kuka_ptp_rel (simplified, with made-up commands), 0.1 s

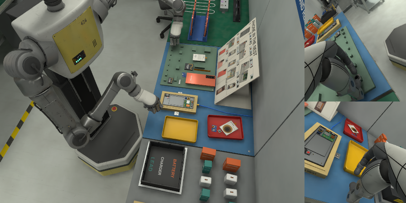R joints 20 12 -68 121 -17 -98 62, 441 42 874, 11 2 -99, 98 15 11, 9, tips 17 33 122, 18 69 123, 7 47 80, -11 43 71. L joints -38 70 14 106 112 -64 -87, 269 560 823, 2 -5 -100, -35 94 -5, 4, tips 17 -36 123, 19 -66 124, 6 -47 80, -11 -43 71. Torso joints 779. Base. Camera 821 -462 1860, -34 45 -82, 84 53 -6

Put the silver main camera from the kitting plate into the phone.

R: GRIP(9.1)
L: GRIP(3.7)
L: SET_thumb({thumb_x 0.1, thumb_y -1.9, thumb_z 0.0})
